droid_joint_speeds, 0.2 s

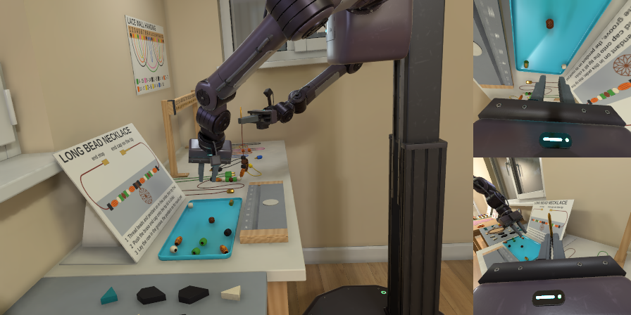R joints -31 51 -15 110 0 32 -149, 421 -174 223, 71 70 0, 70 -71 -1, 4. L joints 70 54 -105 95 -32 0 46, 503 159 121, 24 -46 -86, 96 22 15, 24. Torso joints 835. Base. Camera 305 1141 417, 11 -96 -24, -99 -9 -8

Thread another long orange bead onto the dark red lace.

[0.02, -0.01, -0.02, -0.03, 0.00, 0.01, -0.01, 1.00, 0.23, -0.41, -0.28, -0.97, -0.68, 0.30, -0.55, 0.78, 0.009, 0.000, 0.000, 0.00]
